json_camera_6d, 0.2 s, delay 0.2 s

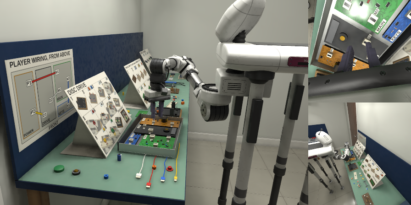R 12 57 1099, -3 95 30, -86 13 -50, 28. Base. Camera 1312, 2 -95 -30
{"arm": {"position": [0.012, 0.057, 1.099], "rotation": [0.515, 0.273, -0.812, -0.857, 0.134, -0.498], "gripper": 0.028}, "base": [0.000, 0.000, 0.000]}

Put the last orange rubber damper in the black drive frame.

{"arm": {"position": [0.008, 0.088, 1.000], "rotation": [0.376, 0.283, -0.882, -0.926, 0.091, -0.366], "gripper": 0.028}, "base": [0.000, 0.000, 0.000]}
